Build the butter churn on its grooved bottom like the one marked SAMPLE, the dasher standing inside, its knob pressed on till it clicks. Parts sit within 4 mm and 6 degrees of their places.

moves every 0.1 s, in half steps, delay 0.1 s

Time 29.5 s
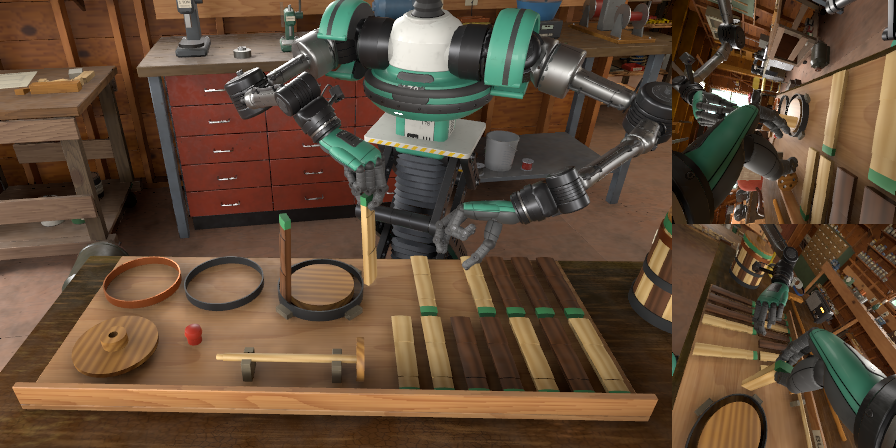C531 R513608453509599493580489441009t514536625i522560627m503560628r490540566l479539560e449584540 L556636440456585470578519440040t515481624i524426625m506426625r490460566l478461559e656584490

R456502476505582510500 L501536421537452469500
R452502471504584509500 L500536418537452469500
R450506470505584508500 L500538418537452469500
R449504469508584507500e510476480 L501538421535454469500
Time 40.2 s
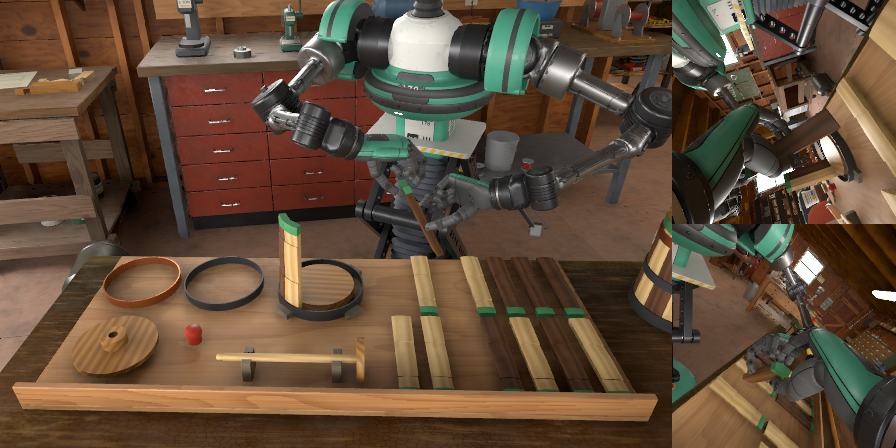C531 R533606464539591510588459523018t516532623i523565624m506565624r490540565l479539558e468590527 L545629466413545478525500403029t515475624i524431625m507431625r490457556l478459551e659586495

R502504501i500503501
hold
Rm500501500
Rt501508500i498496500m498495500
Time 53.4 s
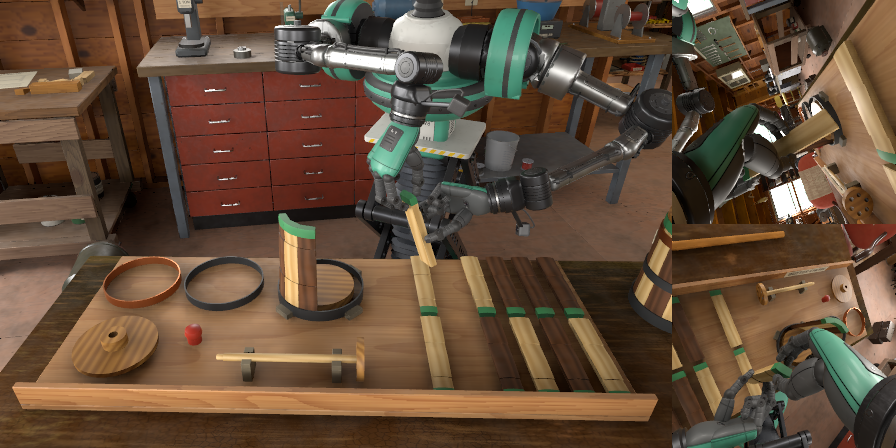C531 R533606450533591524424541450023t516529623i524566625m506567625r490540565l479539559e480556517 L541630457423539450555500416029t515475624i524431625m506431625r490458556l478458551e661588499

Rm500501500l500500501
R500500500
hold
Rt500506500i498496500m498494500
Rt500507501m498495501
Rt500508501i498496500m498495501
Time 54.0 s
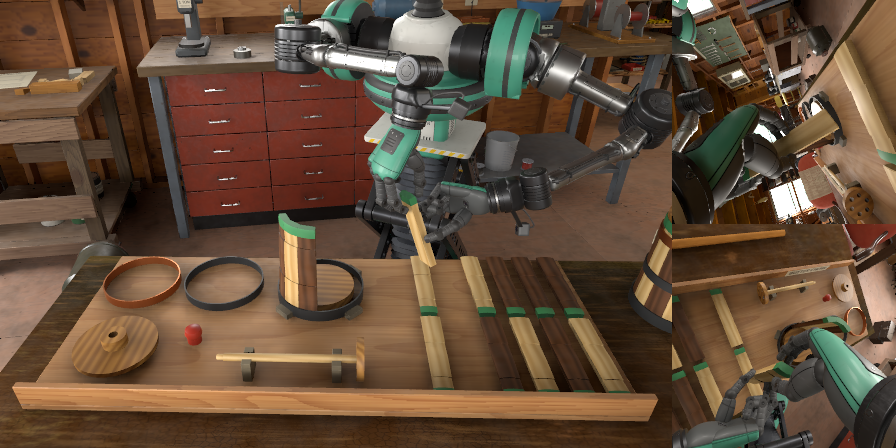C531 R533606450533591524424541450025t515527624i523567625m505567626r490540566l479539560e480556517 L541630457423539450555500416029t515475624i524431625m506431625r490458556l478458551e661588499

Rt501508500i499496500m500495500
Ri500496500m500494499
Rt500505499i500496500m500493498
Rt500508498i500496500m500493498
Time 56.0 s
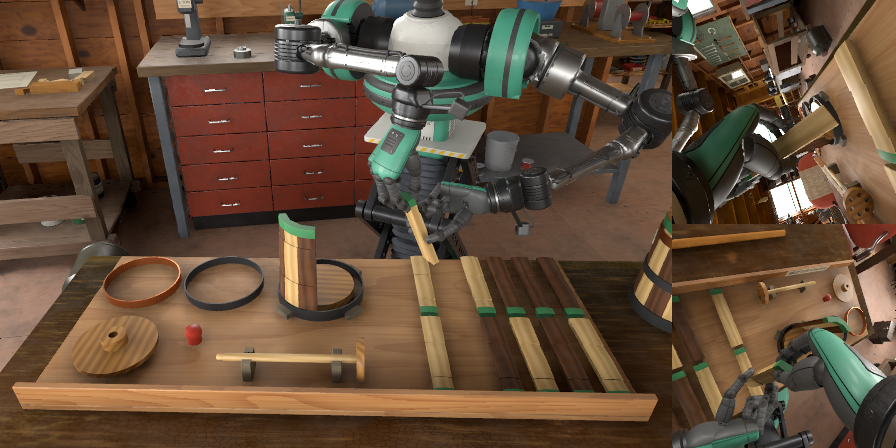C531 R533606450533591524424541450010t516537625i522562627m504561628r490540566l479539560e480556517 L541630457423539450555500416038t515480624i524426625m506427625r490459558l478459553e661588499

R497498501 L504500500501498498500l501500503
R482498503495496504500 L520494498508494495500r500501504l500500503e513476505
R464500506491488511500 L538488495515488490500r500500502l500500502e522454511
R443502513485470517500 L555492479528478484500r500500502e524432507
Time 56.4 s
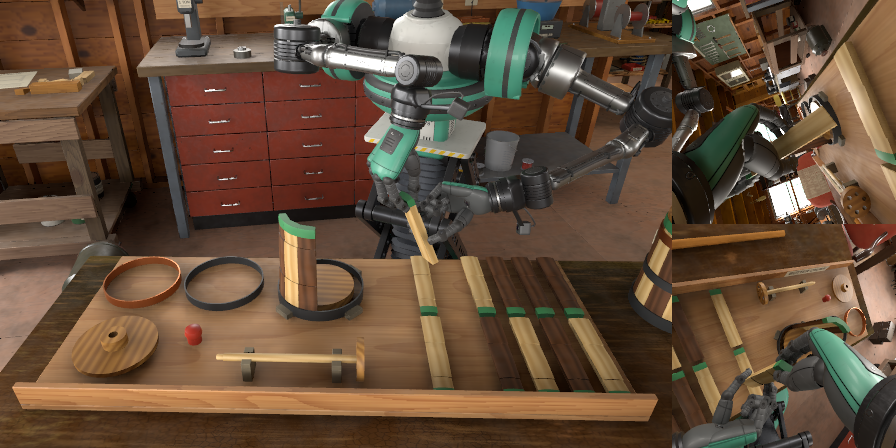C531 R531606450531592522424538448009t516538625i522562627m504562628r490540566l479539560e477555518 L544629456425542449557502418040t515480624i524426625m506426626r490460564l478460557e663583500

R436502518481454519500 L561498464538470479500l500500501e515418495
R443502517482446515500 L547510453539468477500l500500501e504460493
R457500514484446511500 L528520449536470479500e494514494
R464500513485446510500 L523526442535470481500e486544492
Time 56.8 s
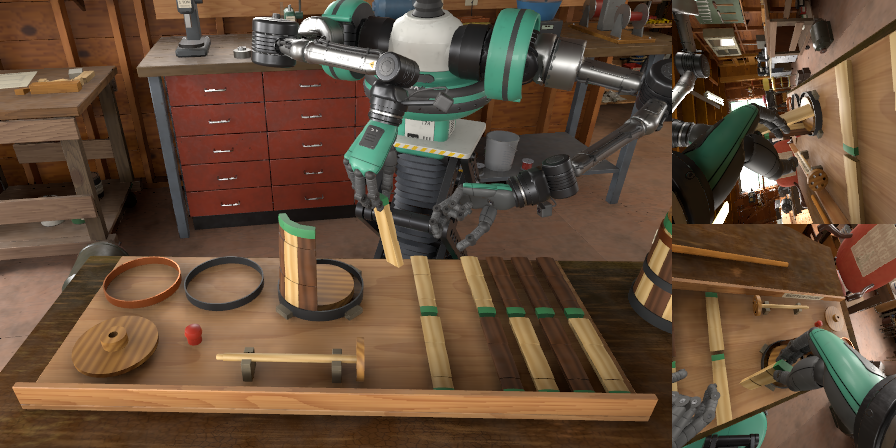C531 R518607453514597518441523422009t516538625i522562627m504561628r490540566l479539560e463553526 L555631449443565449573512433040t515480624i524426625m506426625r490460566l478460559e664576500

R462502517483438509500 L528532433542466476500
R454504522481430508500 L530536422547462472500l501501501
R447504522482424503500e423514575 L530538415551460470500
R442502523483420501500 L530540415551458470500
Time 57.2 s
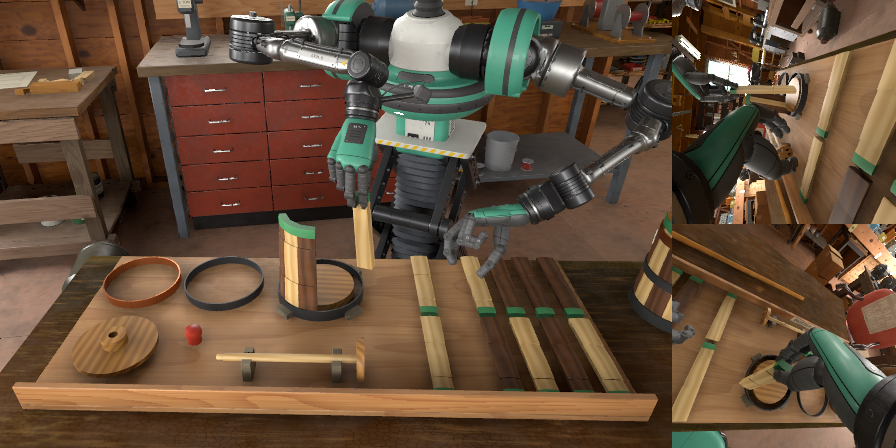C531 R510608457501600509482509402009t516538625i522562627m504561628r490540566l479539560e449555538 L562638435466586461589515456040t515480624i524426625m506426625r490460566l479461559e657588494

R437502523486418501500 L533540415551458470500
R435502524489418503500 L533542415550460471500
R432504524491420504500 L527546428542466476500
R430504523490420501500 L520550444530474481500
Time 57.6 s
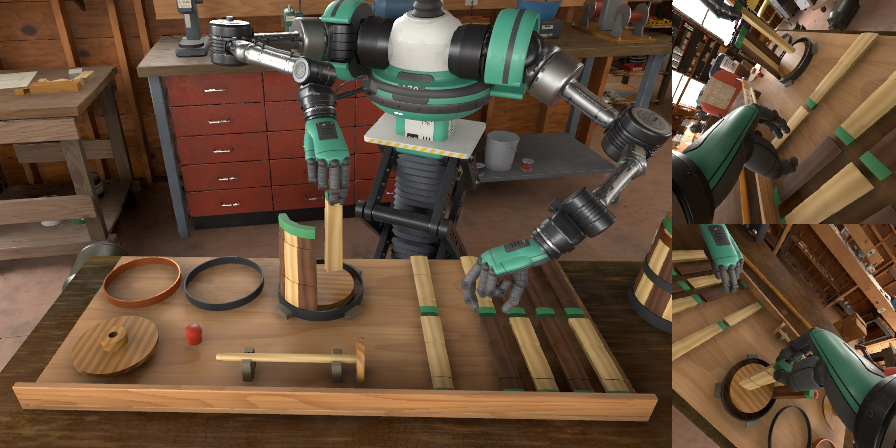C531 R499609460497600501532502405009t516538625i522562627m504561628r490540566l479539560e439560551 L569647421490598485598508484040t515480624i524426625m506426625r490460566l479461560e646594486

R429504525491418499500 L511542469516484489500
R427504524491418499500 L504530489
R432504524489420498500e497526510 L503518499501498498500
R436506522489426498500e501520503 L502510501
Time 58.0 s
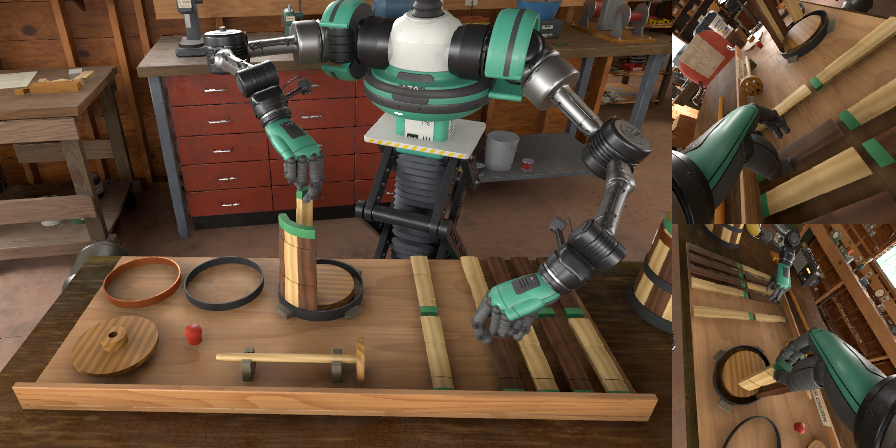C531 R484609465499600493578497437009t516538625i522562627m504561628r490540566l479539560e435567560 L572655413500600500600500497040t515480624i524426625m506426625r490460566l479461560e636598481

R443508517488440497500
R452512513488454497500
R467510508489468498500 L500500500
R479506504493480500500
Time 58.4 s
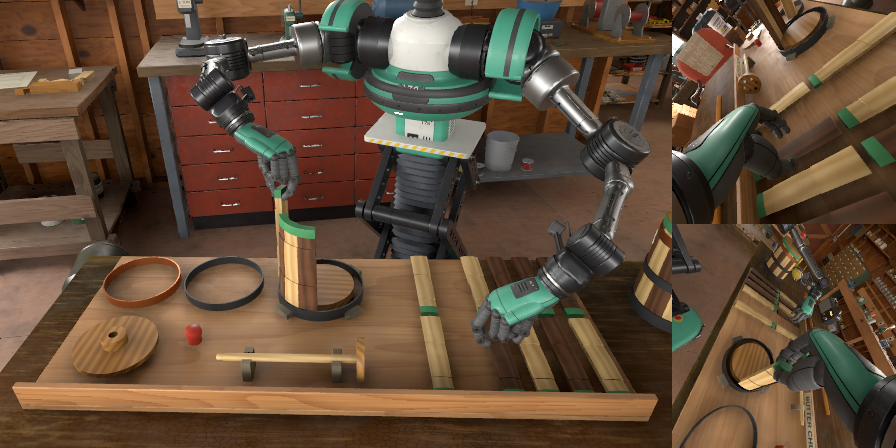C531 R471611468506599484597490479009t516538625i522562627m504561628r490540566l479539560e435572560 L572657414500600500600500497040t515480624i524426625m506426625r490460566l479461560e636598481

R489502503
R495502501500496500500
hold
hold
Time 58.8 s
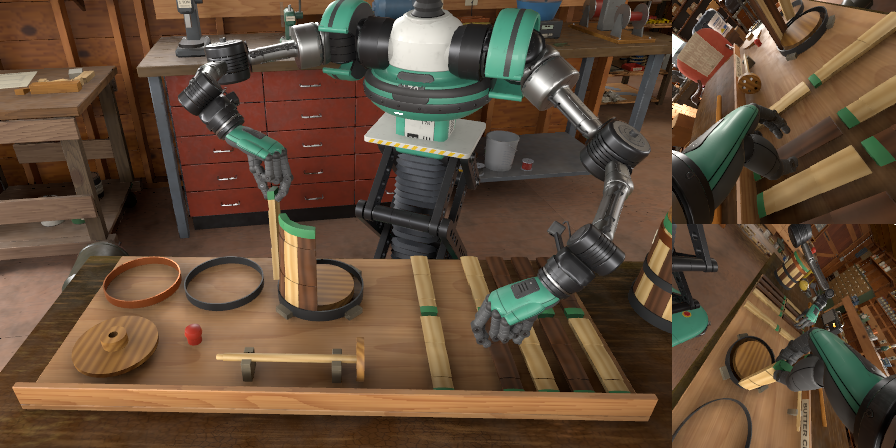C531 R469612469508598483598490486009t516538625i522562627m504561628r490540566l479539560e435572559 L572657413500600500600500497040t515480624i524426625m506426625r490460566l479461560e636598481

hold
R502500501497494498500 L502508501
R503500502494490494500 L502516501
R503502502495490492500 L502524501
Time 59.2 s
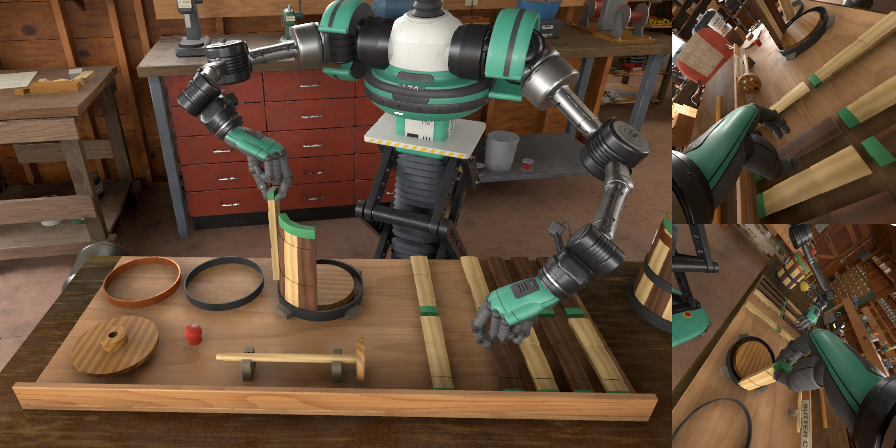C531 R469612469509598482599488489009t516538625i522562627m504561628r490540566l479539560e435573559 L572658414500600500600500497040t515480624i524426625m506426625r490460566l479461560e636599481

R503504499 L500524500
R501506498498494499500 L500522500
R499506497500494500500 L500516500
R498506496500494500500
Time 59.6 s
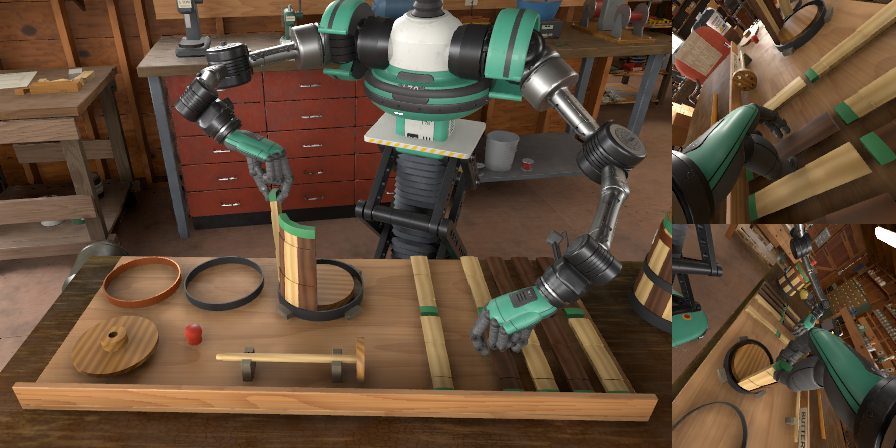C531 R470613468513597480599486494009t516538625i522562627m504561628r490540566l479539560e436574558 L572663414500600500600500497040t515480624i524426625m506426625r490460566l479461560e634600481

R495508497500496500500
R495508497500494500500
R496508495502494501500
R507506481508494507500
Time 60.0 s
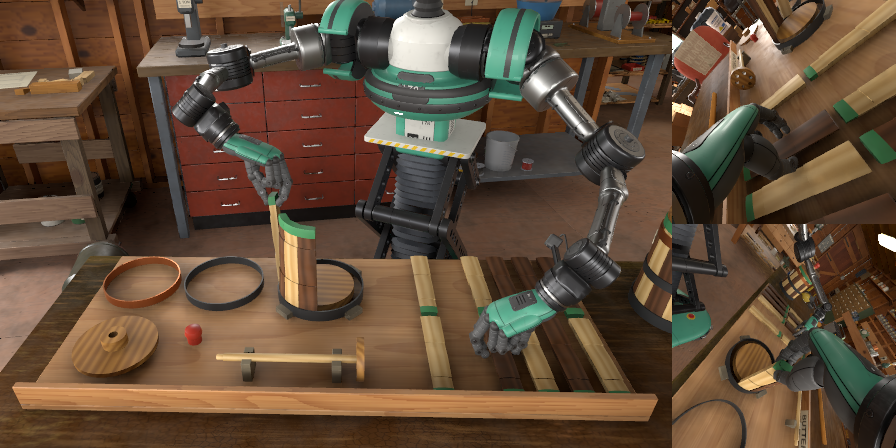C531 R469615468514597481599485498009t516538625i522562627m504561628r490540566l479539560e437575556 L572663414500600500600500497040t515480624i524426625m506426625r490460566l479461560e634600481

R520506467516492512500
R530506457520490517500
R531508460520492517500e550476425
R523510474513496513500
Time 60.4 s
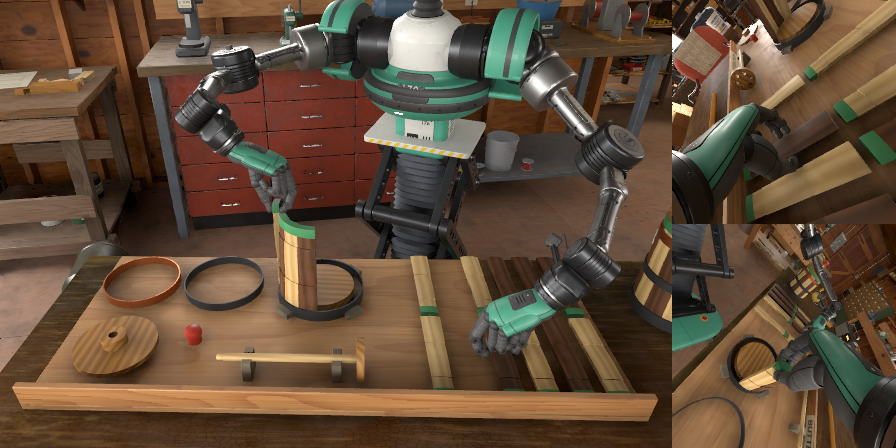C531 R473617461506600493600494503009t516538625i522562627m504561628r490540566l479539560e446572541 L572663414500600500600500497040t515480624i524426625m506426625r490460566l479461560e634600481

R512510488508500507500
R504506498
hold
hold
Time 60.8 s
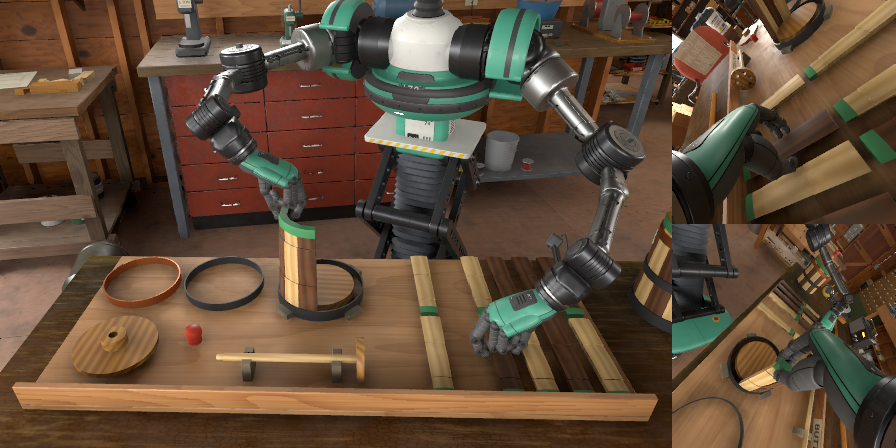C531 R475618459502600498600498503009t516538625i522562627m504561628r490540566l479539560e448571538 L572663414500600500600500497040t515480624i524426625m506426625r490460566l479461560e634600481

hold
Rt498500499i500497499m500496498 Lt500495500i500505500m500505500
Rt499500500i500499500m500499500
Rt500499500i500501500m500501500 Li500505500m500505500
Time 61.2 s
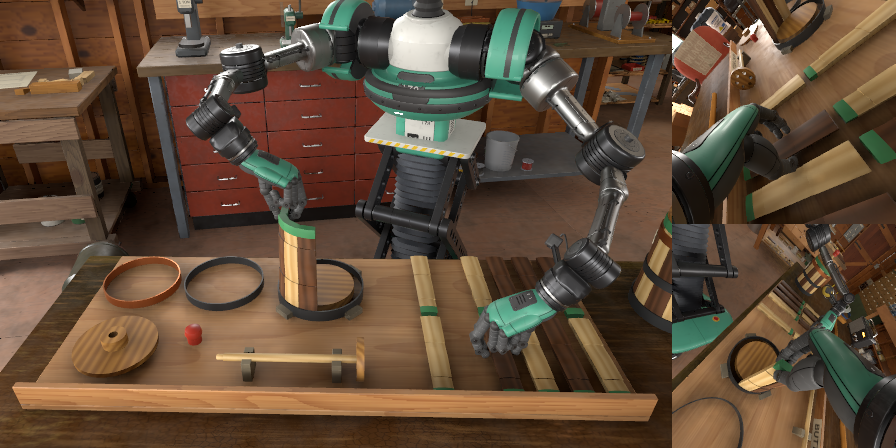C531 R475618459502600498600498503010t516537625i522562627m504561628r490540566l479539560e448571538 L572663414500600500600500497037t515479624i524427625m506427625r490460566l479461560e634600481

Ri500503500m500503500 L500500500t500501500i500501500
Rt501499500i499503500m500503500 Lt500492498i499504499m500504498r500500499l500500499
Rt500498500i499503500m500503500 Lt501483496i499508498m500507497r500500497l500500497
Rt500492499i500505499m500506499 Lt502476493i499511497m500510496l501500497
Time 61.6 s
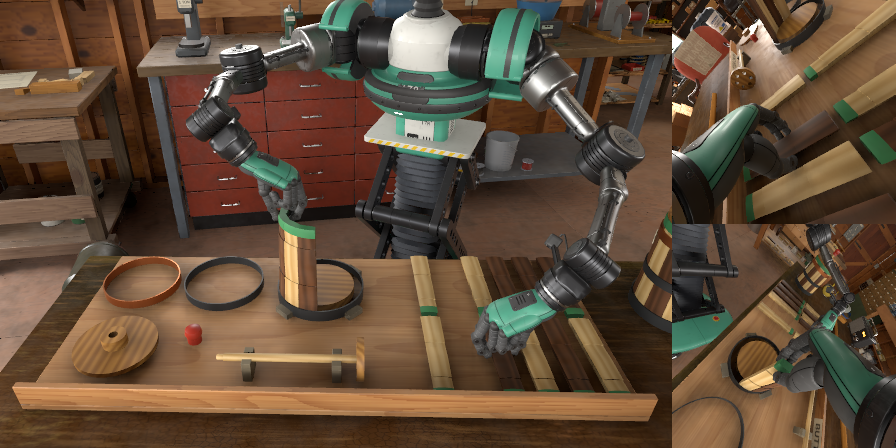C531 R475619459502600498600498503015t516535626i521565627m504564628r490540566l479539560e448571538 L572663414500600500600500497031t515477624i523431625m506431625r490460565l479461559e634600481

Rt499488499i501508499m501509498 Lr500500497
Ri502505499m502505498 Lm500511497r500500497l501499497
Ri502501499 Li499511497
Rm501499499 Lr500500497l500500498
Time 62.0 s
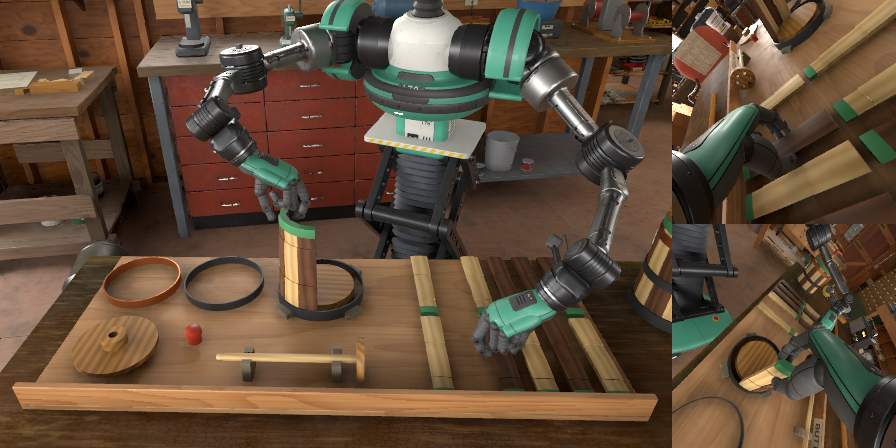C531 R475619459502600498600498503032t515525625i522572626m505572626r490540566l479539560e448571538 L572663414500600500600500497029t516475624i524431625m506431625r490460562l479461556e634600481

Rt500500499 Lm499511496r500499497l500500498
Rt500501500
hold
Lr500499498l500499498
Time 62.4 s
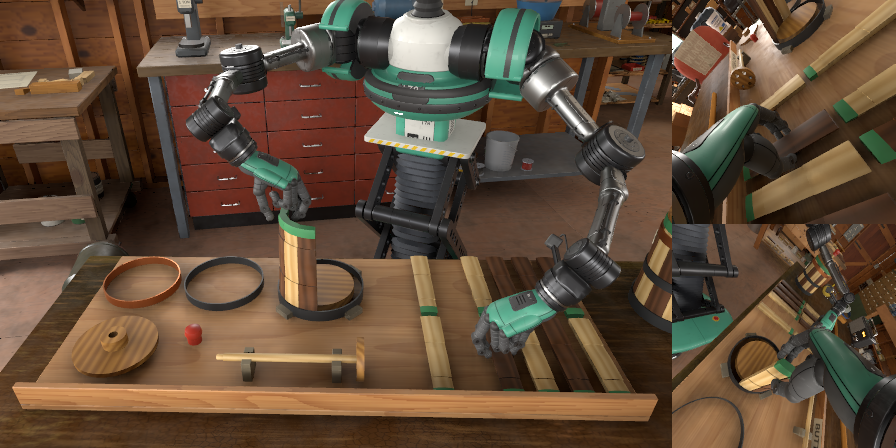C531 R475619459502600498600498503032t515523624i524570625m506571625r490540566l479539560e448571538 L572663414500600500600500497029t516475624i524431625m506431625r490459558l479460553e634600481

hold
R500492500 L499490502499500502500
R500476500 L499474502r499499499l500499499
R500464500 L496452511493506503500
R502458501 L486430527483514509500
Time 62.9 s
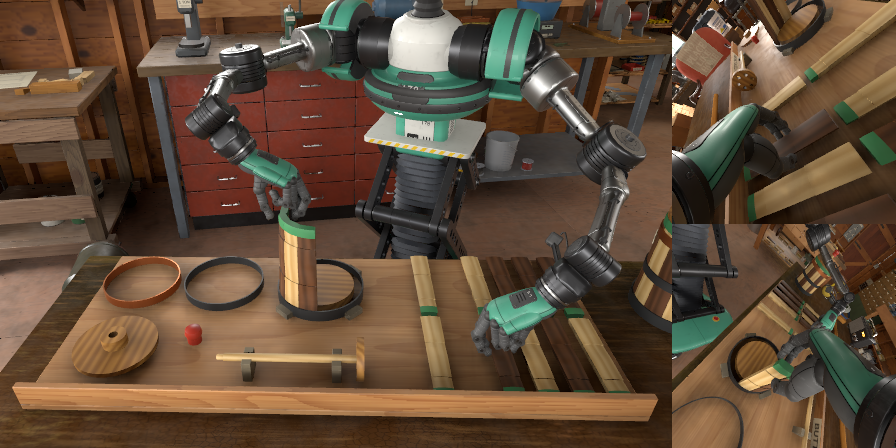C531 R475616459502600498600498503032t515524625i524570625m506571625r490540566l479539560e448570538 L572660414499600499600501497029t516475624i524431625m506431625r490458556l478459551e637599482

R506464501500506500500 L477422547472522516500e564470529
R514476499500518500500 L466422564461530523500e572466539
R528482496500538500500 L458430575454538526500e570466542
R545480492502560501500 L454442580451540527500
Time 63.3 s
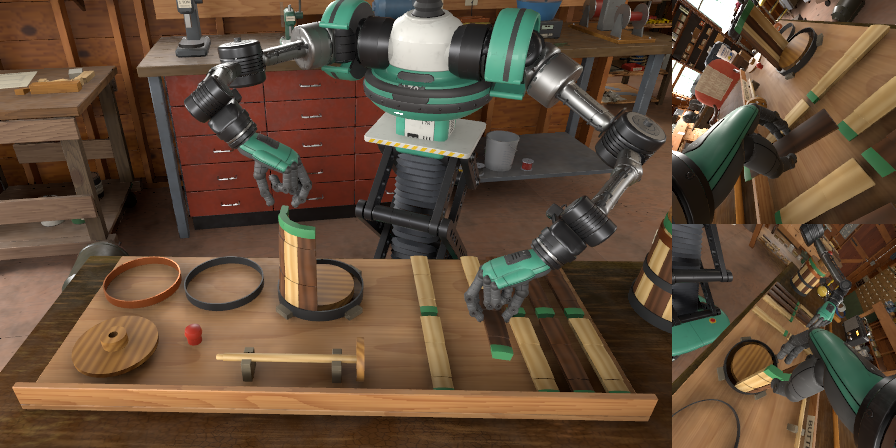C531 R477610458501600498600498494032t515524625i524570625m506571625r490540566l479539560e446568541 L566644423486596478597510479029t516475624i524431625m506431625r490458556l478458551e650593489

R554474488503574499500e469480544 L455458578450540529500
R561470488501580498500e475468538 L455470575452542530500
R563470489501582498500e483462529 L455480575452542530500
R563474489503582499500e492456516 L456484574452540530500
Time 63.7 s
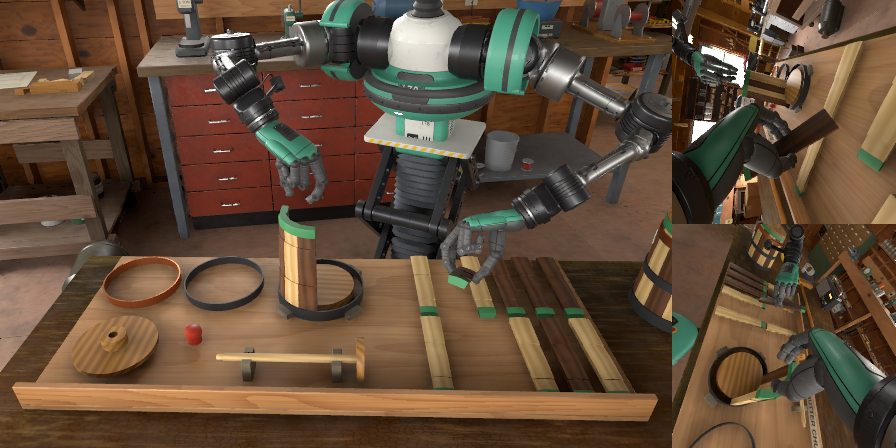C531 R488605456500600499584499445032t515524625i524570625m506571625r490540566l479539560e441562548 L555635438458579455584514447029t516475624i524431625m506431625r490458556l478458551e659588496

R561474488503582499500 L457486572450540529500
R562474486503582499500 L456486569450540529500
R562476486508580498500 L462486559457536525500
R559482487515580495500 L472488544467526520500
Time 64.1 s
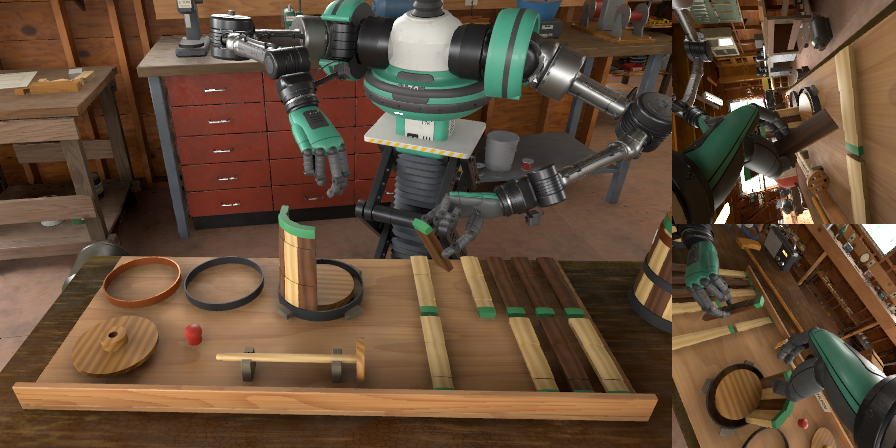C531 R500600454500600501540501409032t515524625i524570625m506571625r490540566l479539560e444552545 L545631452432551448563506423029t516475624i524431625m506431625r490458556l478458551e660595503

R556488485523578493500e561450445 L483494525481516512500
R554492483527578490500 L491498511492508505500
R554494483527578490500 L496498502497504501500
R553498485527578490500 L499500502
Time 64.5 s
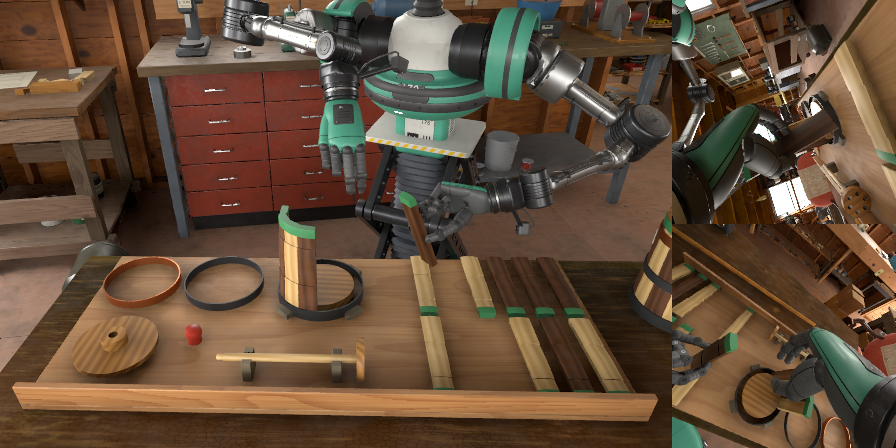C531 R510597452507599513494513401032t515524625i524570625m506571625r490540566l479539560e453544537 L542629457423539449555501417029t516475624i524431625m506431625r490458556l478458551e659598505

R553494485527576490500
R553494485527576490500e585492451
R549498488527570490500e583494459
R545504492523562493500
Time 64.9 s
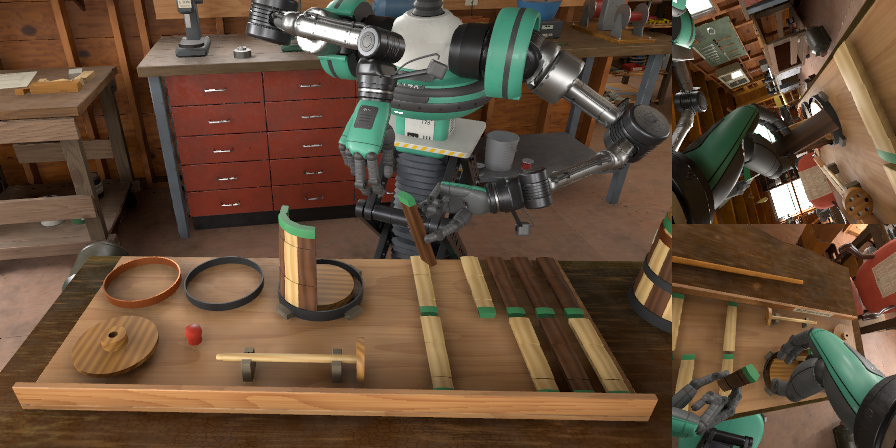C531 R522597449524594522446532423032t515524625i524570625m506571625r490540566l479539560e470542525 L541630457423539450555500416029t516475624i524431625m506431625r490458556l478458551e659598505

R533506496516544496500
R520512502509524496500
R508510502e502518492
R502506501500502500500e497520498
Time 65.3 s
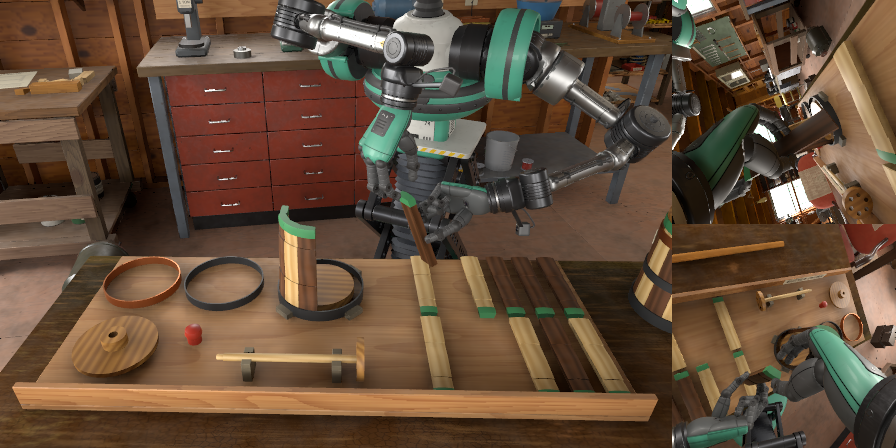C531 R529598448535590524425543449032t515524625i524570625m506571625r490540566l479539560e481543520 L542630457423539450555500416029t516475624i524431625m506431625r490458556l478458551e659599505

Re498516496
R502500501500500500500
hold
hold
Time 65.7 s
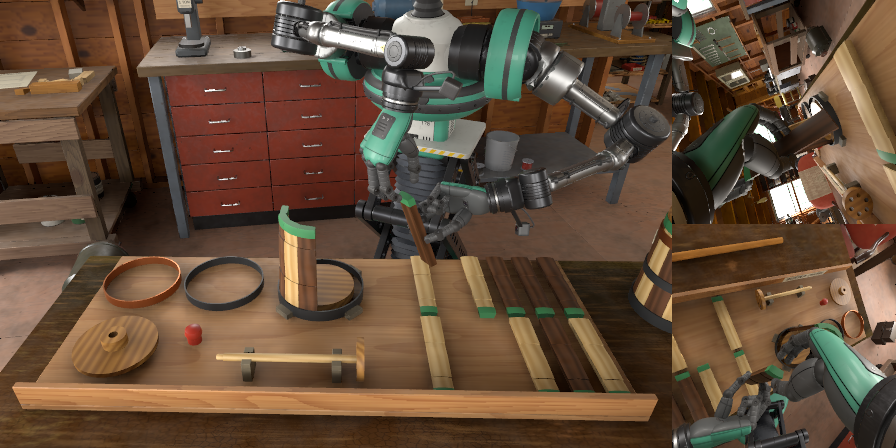C531 R530599448536590524425543450032t515524625i524570625m506571625r490540566l479539560e480546519 L541630457423539450555500416029t516475624i524431625m506431625r490458556l478458551e659599505

hold
R501510503t500502500
R504520505502500501500t500507498i500497499m500497499r500500499l500500499e501516494
R508528507t500502500i500498500m500498500r500500499l501500500e501526491
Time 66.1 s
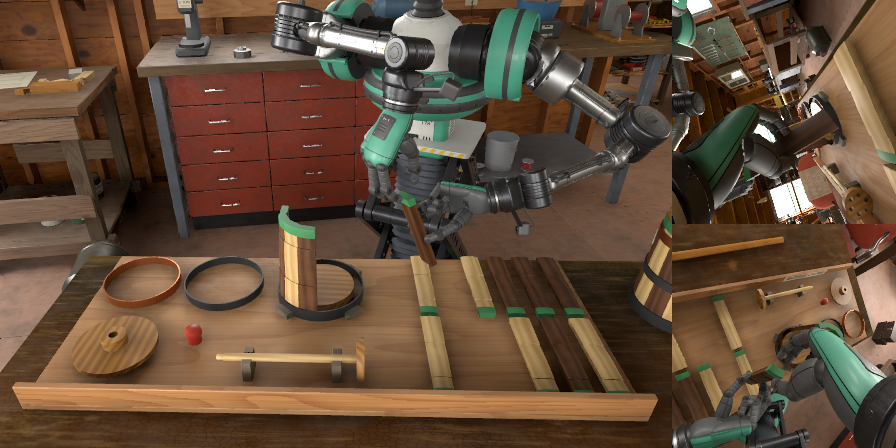C531 R530601449536590524425543450029t515526624i524570625m506570625r490540566l478539560e480548519 L541630457423539450555500416029t516475624i524431625m506431625r490458556l478458551e659599505

R509530508503500499500t500504499i500498500e500526493
R509528508t501510498i499496499m500496499r500501498l500500498
R509518505500500500500t500501500i500499500m500499500r500500501l499500500
Rt500495501r500500501l500500501
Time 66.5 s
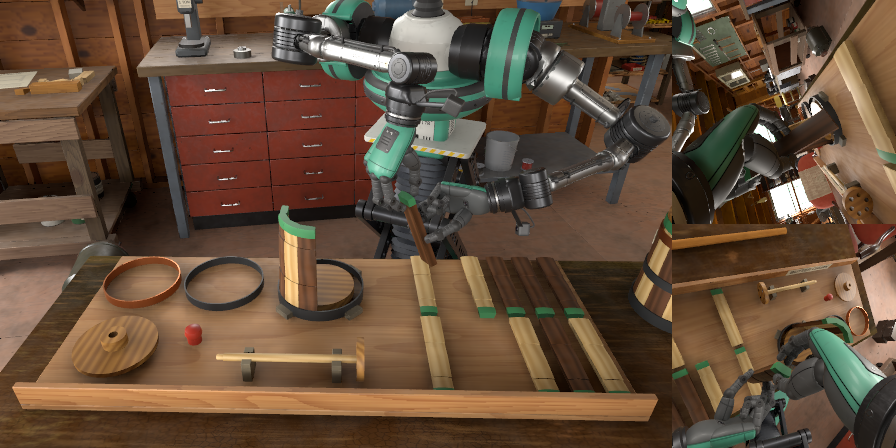C531 R532606450536590525425544450018t516533623i523566625m506566624r490540565l478539558e480552518 L541630457423539450555500416029t516475624i524431625m506431625r490458556l478458551e659598505

hold
R500500500
hold
hold
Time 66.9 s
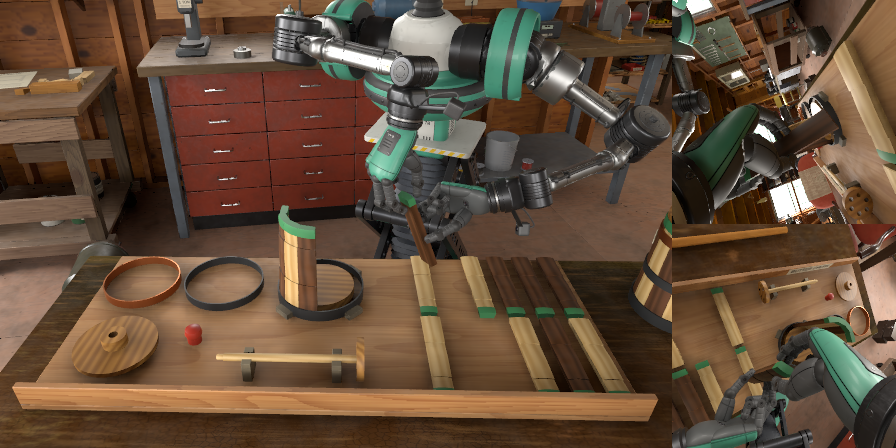C531 R532607450536590525425544450026t515526624i524567625m506567625r490540566l479539560e480552518 L541630457423539450555500416029t516475624i524431625m506431625r490458556l478458551e659599505

hold
Rt500508501i498496500m498495501
hold
Rt501509500i499496500m498495501
Rt501506499i499496500m499495500
Ri500496500m500494500
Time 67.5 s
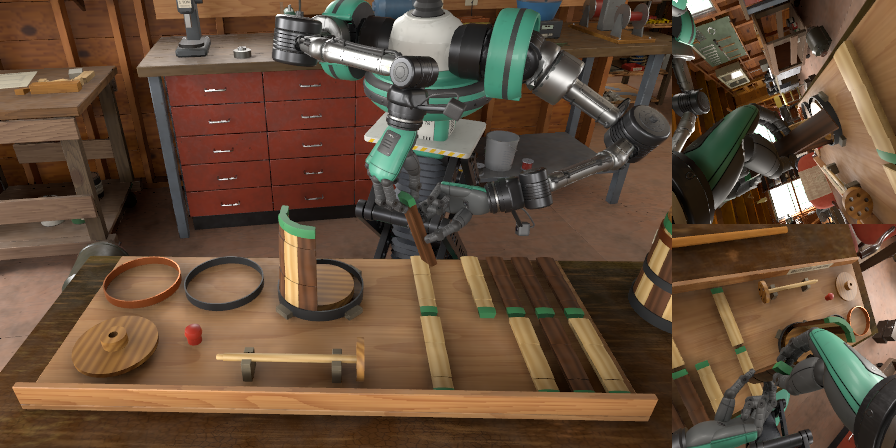C531 R532607450536590525425544450013t516535625i522563625m504563626r490540566l479539560e480552518 L541630457423539450555500416029t516475624i524431625m506431625r490458556l478458551e659599505

Rt500507499i500496500
Rt501511498i500496500m501494499
Rt501515496i499496500m501493498
Rt500515496
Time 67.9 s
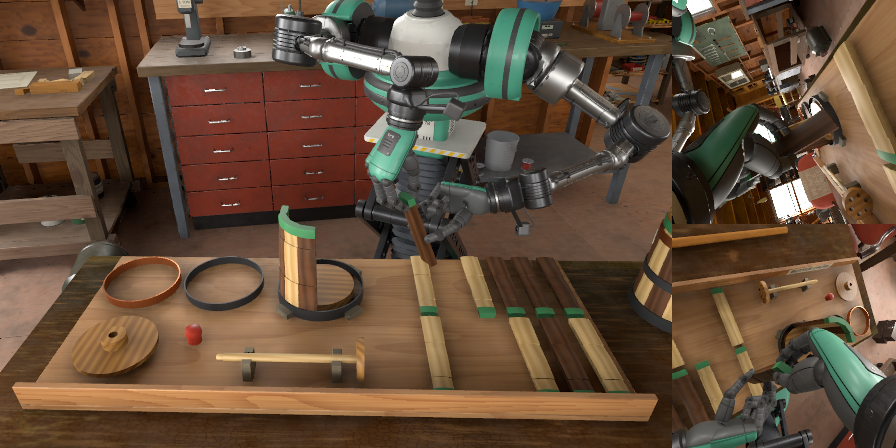C531 R532607450536590525425544450011t516535625i522561626m504561627r490540566l479539560e480552518 L541630457423539450555500416029t516475624i524431625m506432625r490458556l478458551e659599505

Rt499514496m500493498
Rt499512496
R501500503
hold
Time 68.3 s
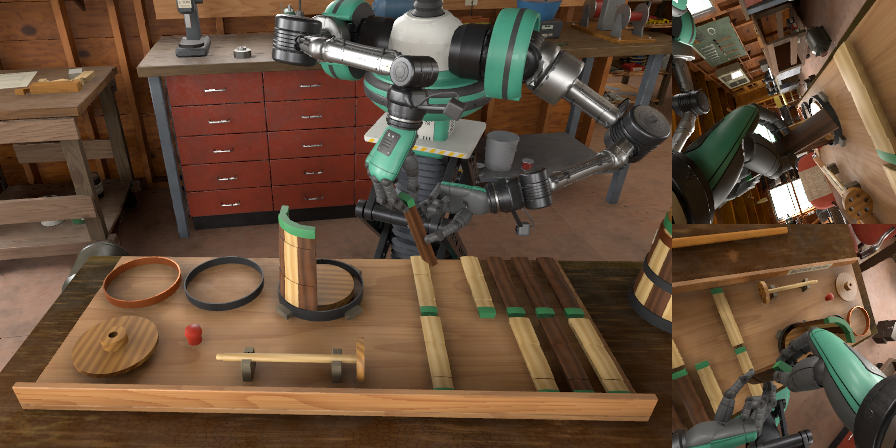C531 R532606450536590525425544450010t515536625i521561627m504561628r490540566l479539560e480552518 L541630457423539450555500416029t516475624i524431625m506431625r490458556l478458551e659599505

hold
Lt501484496i498508498m500508497
Lt500494499i499503499m500503499
Lt500501500i500499500m500499500
Lt500501500i501499500m500499500
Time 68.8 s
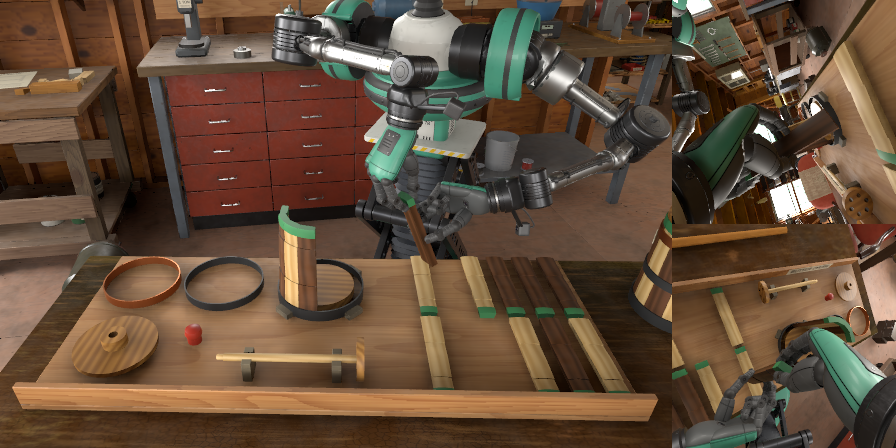C531 R532606450536590525425543450010t515536625i521561627m504561628r490540566l479539560e480552518 L541630457423539450555500416031t516477624i524430625m506430625r490458556l478458551e659598505

Lt500501500i500498500m500498500
Lt500502500i500498500m500498500
Lt500503500i500497500m500496500r500501502l500501501
Lr501503503l501502505
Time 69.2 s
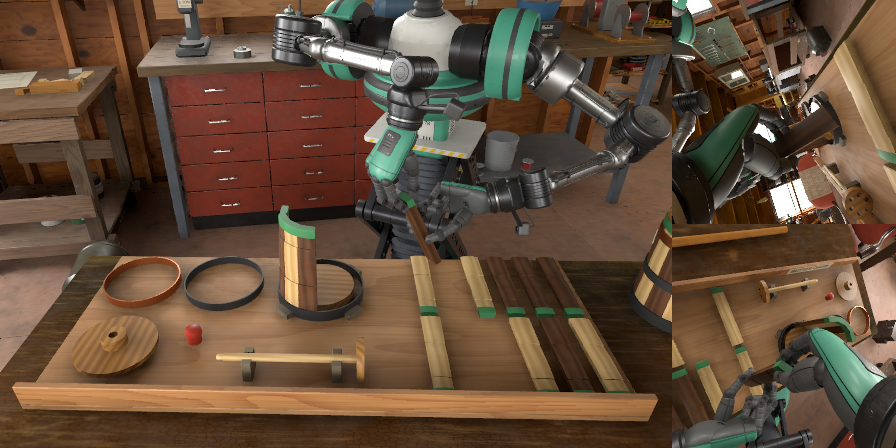C531 R532607450536590525425544450010t515536625i521562627m504561628r490540566l479539560e480552518 L541629457423539450555500416036t516479624i524428625m506428625r490458556l478459551e659598505

Lt499502500i500498500r500501506l500501504
Lr500501504l501502504
R497498501 L503500502502498501500r500500503l501501504
R484498504497496505500 L514494511508492495500r500500502l501500504
